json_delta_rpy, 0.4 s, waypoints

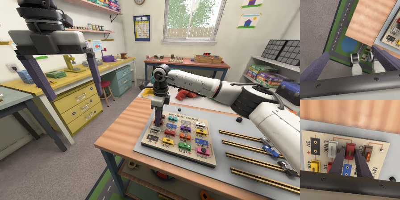R 536 -154 50, 0 0 -100, 85 -53 0, 29. L 486 147 277, 0 0 -100, 0 -100 0, 128. Base. Camera 157 -20 430, 83 -19 -53, -22 -97 0

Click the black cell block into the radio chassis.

{"right": {"position": {"x": -0.6, "y": -0.4, "z": 11.7}, "rotation": {"roll": 0.0, "pitch": 0.0, "yaw": 0.3}}, "left": {"position": {"x": 0.1, "y": 0.1, "z": -0.4}}, "base": {"forward": -0.1, "left": 0.0, "turn_left": 0.0}}
